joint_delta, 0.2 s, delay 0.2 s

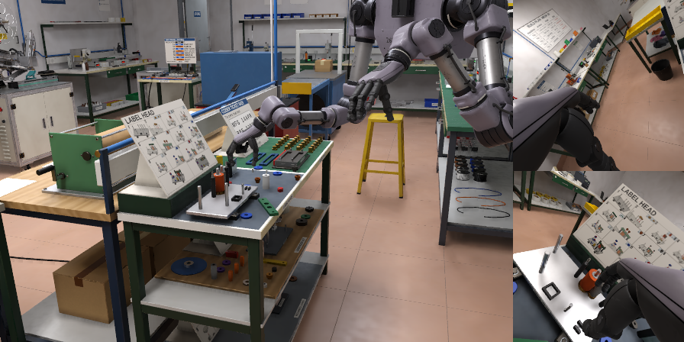R joints 1 4 96 -19 -64 38, 484 -352 942, 3 -1 -100, 83 -55 3, 59, tips 15 12 125, 24 87 125, 5 85 125, -11 40 66, -27 38 59. L joints 14 27 138 -160 104 -172, 438 230 1196, 13 16 -98, -99 11 -12, 96, tips 15 12 123, 26 -105 124, 5 -106 125, -16 -106 122, -40 -102 103. Torso joints 627. Base. Camera 1271 1083 1424, -48 -82 -30, -86 51 -2

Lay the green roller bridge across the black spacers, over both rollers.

R456408485484602363486t500505500i500492500m500492500r500500500l500500500 L500500500500499500500 B500500500
